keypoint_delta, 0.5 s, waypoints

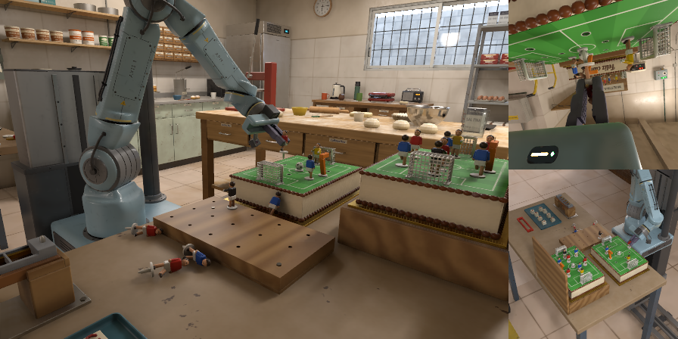R 79 153 845, 61 56 -56, 67 1 74, 9. Base. Camera 286, 0 27 96, 100 -1 0

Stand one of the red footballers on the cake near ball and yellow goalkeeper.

R501511505512495508499494495 B500500500
